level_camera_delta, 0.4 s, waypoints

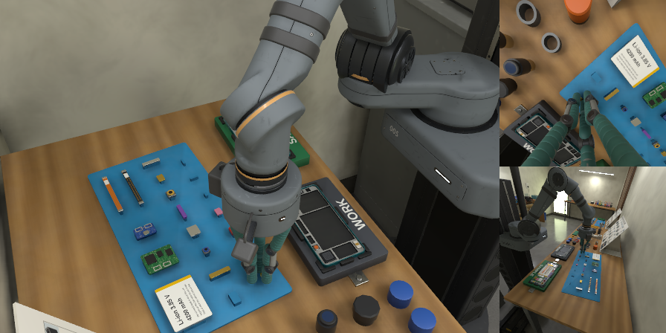R 15 622 448, 0 100 0, -87 0 -49, 9. Base. Camera 648, 0 67 74, 100 0 0

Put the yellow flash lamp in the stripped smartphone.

R514476528500500500499 B500500500
